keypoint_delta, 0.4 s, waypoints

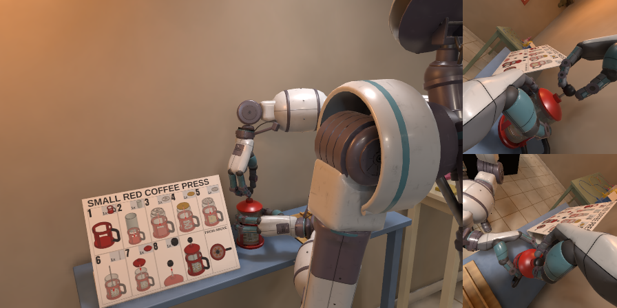R 44 492 1206, 21 94 26, -61 34 -72, 23, tips 22 36 153, 34 79 155, 9 78 155. L 52 592 1198, -56 13 82, 82 -1 57, 81, tips 21 -9 153, 30 -107 155, 6 -112 154. Base. Camera 699, -1 29 96, 100 3 0

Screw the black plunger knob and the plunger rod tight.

R494507507501506472520493506t502526492i498487496m499489495 L500500500488501491512500508t502481499i500514500m500505500 B500500500
